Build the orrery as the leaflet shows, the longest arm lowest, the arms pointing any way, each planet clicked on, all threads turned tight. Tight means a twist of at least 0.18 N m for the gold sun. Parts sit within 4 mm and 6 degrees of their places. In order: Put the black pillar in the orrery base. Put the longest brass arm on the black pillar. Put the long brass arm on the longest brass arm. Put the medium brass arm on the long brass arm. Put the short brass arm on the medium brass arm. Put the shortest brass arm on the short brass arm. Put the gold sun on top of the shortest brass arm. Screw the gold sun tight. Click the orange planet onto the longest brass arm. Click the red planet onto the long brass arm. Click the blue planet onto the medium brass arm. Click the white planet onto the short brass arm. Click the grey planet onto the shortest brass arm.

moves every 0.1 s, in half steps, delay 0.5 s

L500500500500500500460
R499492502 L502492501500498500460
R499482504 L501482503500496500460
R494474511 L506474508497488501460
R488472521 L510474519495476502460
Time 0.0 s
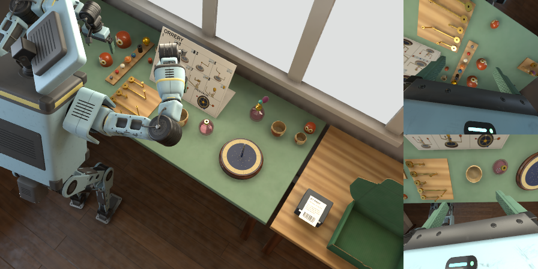C562 R474833484500600501592500461110e472794408 L391840542500600500407500537110e317797558

R482480540 L515480524493466502473
R476490557 L516490527494462500500
R468498574 L518500527494462500500
R460500585 L518504527492462499500
R456500589500500500500 L518506527492462499500
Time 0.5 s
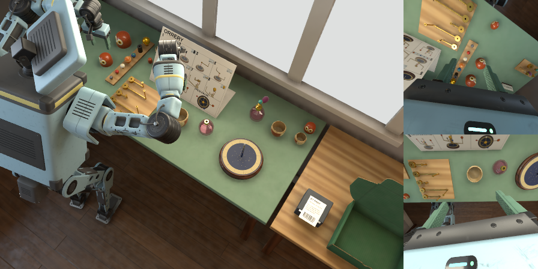C562 R473829486500600501592500461110e471790409 L392836543499600499405500531057e317796558

R459500587 L518506527492462499500
R467504571 L518506527492462499500
R476510551 L520506526492462497500
R486518535 L520506526494462498500
R490528524 L520506526494462498500
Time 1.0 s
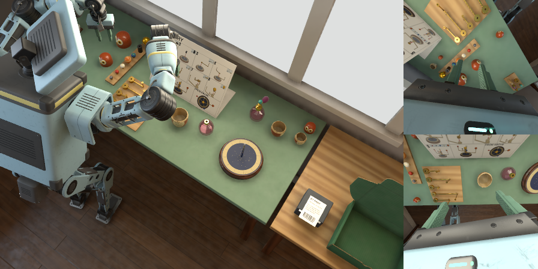C562 R465827504501600500592500462110e467774424 L396834551500600492400500496037e320796556

R495534515499500502500e513518517 L520506528493462495500
R498532506e520526509 L520506528493462495500
R499522502e515518501 L520506528495462496500
L520504526495462496500
L520506528496462494500
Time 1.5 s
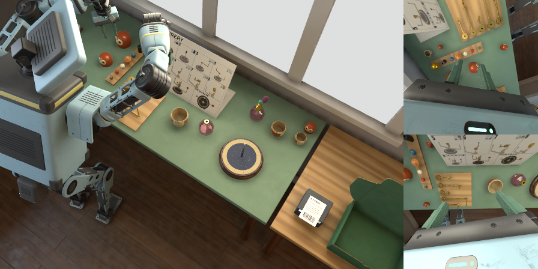C562 R457830519501600500592499461110e462767442 L401836558505599486408500461037e323798555

L519506530496462494500
L519506530496462494500
L522504529496462492500
L522506529496462492500
L521506531496462492500
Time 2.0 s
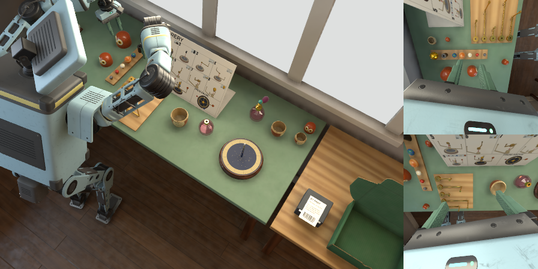C562 R457836520500600500592500461110e465770445 L407838566515598484427499431037e326800554

L521506531496462492500
L521504531498462493500
L518506532498462493500
L518506532499462491500
L518506532499462491500
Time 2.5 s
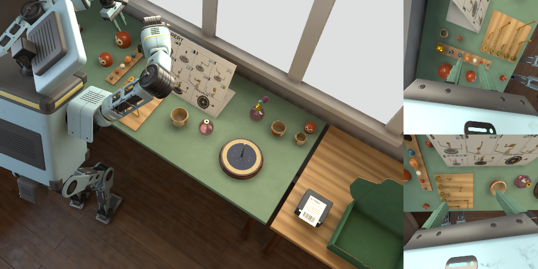C562 R457836520500600500592500461110e465770445 L412839574526596487456500410037e327802554

L520504533501462492500
L520512533500464494500
L518520532500466494500
L515536529501466492500
L514550526503468492500
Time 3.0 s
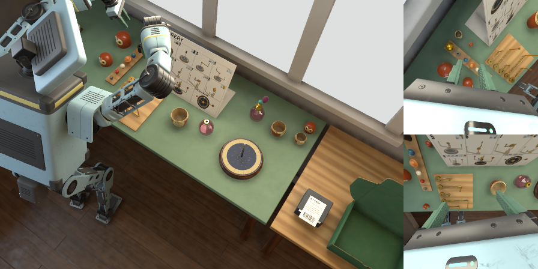C562 R457836521500600500592500461110e465770445 L417841582536593496490500400037e328803554

L513570524502474494500
L512586519501478496500
L509602516501482498500
L506608513501486498500
L504606508501492498500
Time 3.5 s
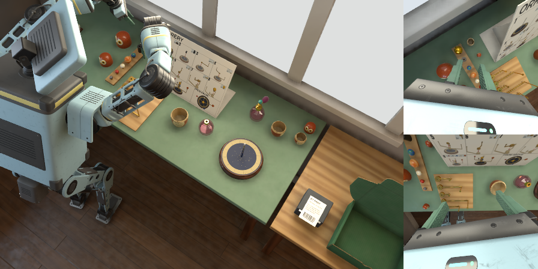C562 R457836520500600500592500461110e465770445 L422847590541591510524500403037e330805553

L501600504501496498500
L501580503
L502552501
L500526500502498501500
hold
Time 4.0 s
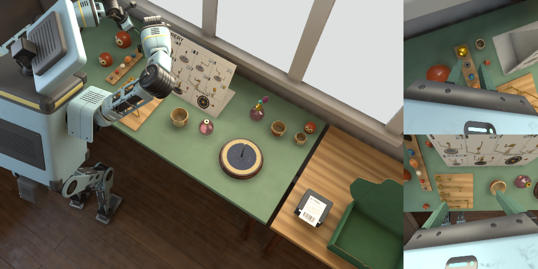C562 R457836521500600500592500461110e465770445 L424872595541590517540499408037e331818553

L500502500
hold
hold
L500504500
L500514500
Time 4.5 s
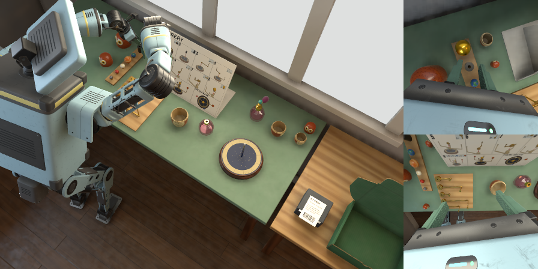C562 R457836521500600500592500461110e465770445 L425888595541589519542500409037e333828552

L500526500
L500536500
L500540500
L503538499
L500532500
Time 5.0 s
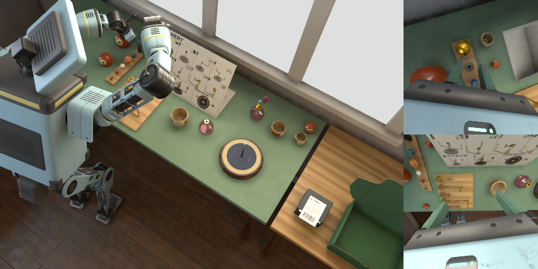C562 R457836521500600500592500461110e465770445 L425889595541589519542500409037e333828552

L500524500
L500514500
hold
L500502500
L500500500500500500463
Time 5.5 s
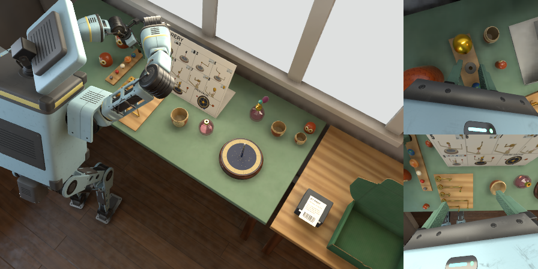C562 R457836521500600500592500461110e465770445 L425898595541589519542500409037e335833550

hold
hold
hold
L500498500
L500490500
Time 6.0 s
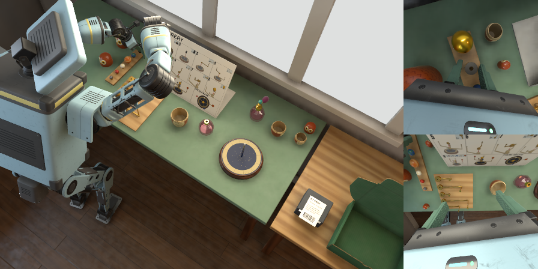C562 R457836521500600500592500461110e465770445 L425901595541589519542500409037e336835548

L499482502
L499470502
L501462498
L500462500
L498470499
L500484500
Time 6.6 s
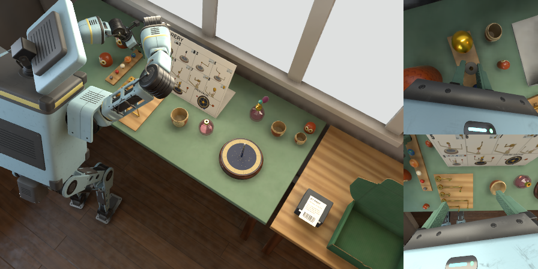C562 R457836521500600500592500461110e465770445 L425900595541589519542500409025e336835549

hold
hold
hold
L498488499
L497474497
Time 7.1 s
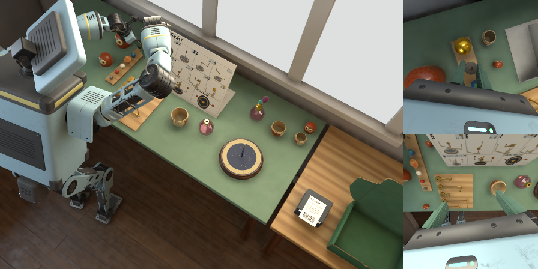C562 R457836520500600500592500461110e465770445 L425891595541589519542500409025e333830551

R500500500 L493454495500498500500e484462516
L489444490497494501500
L481444483497490503500
L475452474496488505500
L467452467498484506500
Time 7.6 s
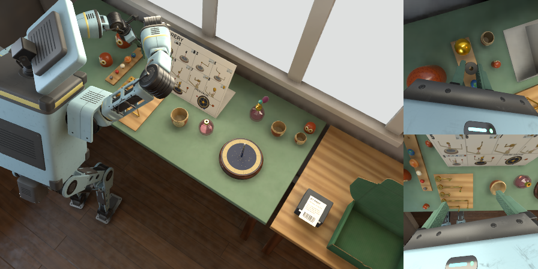C562 R457836521500600500592500461110e465770445 L425889595541589519542500409025e333829552

L464452458498480506500
L468450451497480503500
L473446444497480503500
L476440436499480502500
L476436430501480498500
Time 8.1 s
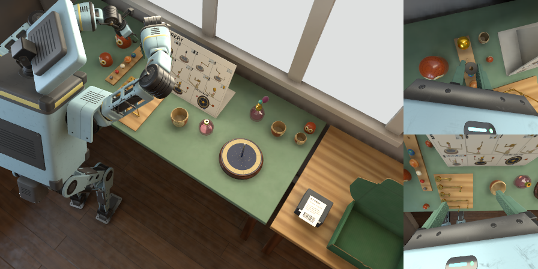C562 R457836521500600500592500461110e465770445 L420875590537590521549500413025e327818556

L477442433504484495500
L480452442504488495500
L487470459503492497500
L492486476501494498500e496476492
hold
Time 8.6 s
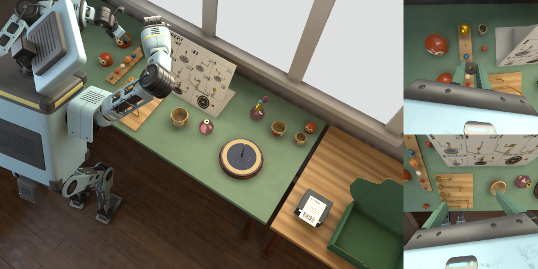C562 R457836521500600500592500461110e465770445 L412861576531591527565500424025e319803559

L499498497
L500500500500500500500
L500500500
hold
hold
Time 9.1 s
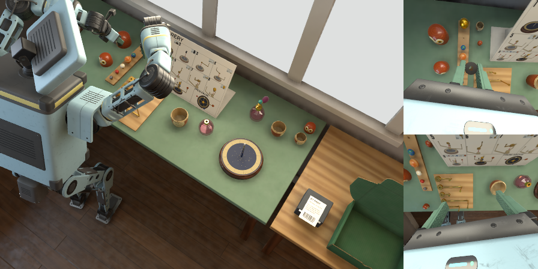C562 R457836521500600500592500461110e465770445 L408851564532589532571500430025e315791557

B500499500
B499497499
B499494499
B498492499
B498490498
B497488497
B497486497
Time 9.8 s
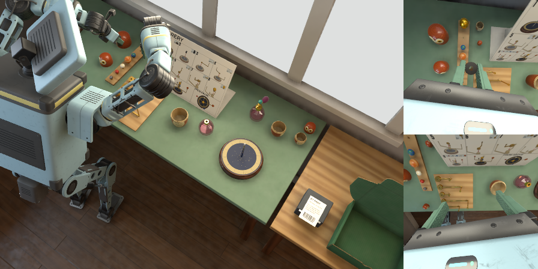C562 R457836520500600500592500461110e465770445 L408851564532589532571500430025e315791557

B496484497
B496482497
B495479497
B495477496
B495476495
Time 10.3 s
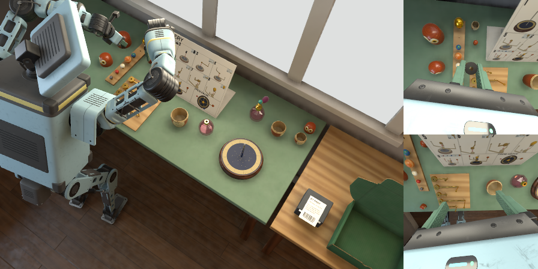C562 R462836516500600500592500461110e469770441 L414851560532589532571499429025e320791554

B494474495
B493472495
B493471495
B493470494
B493468494
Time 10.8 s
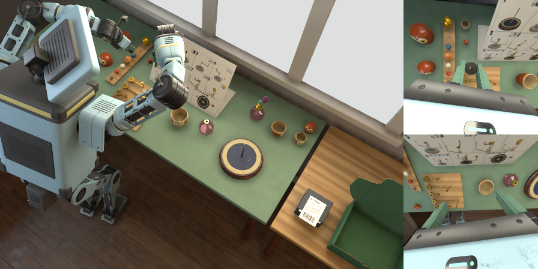C562 R472836508500600500591500460110e477770433 L424851553533589531570500428025e329791548

B493466494
B492465494
B491464493
B491463493
B492462493
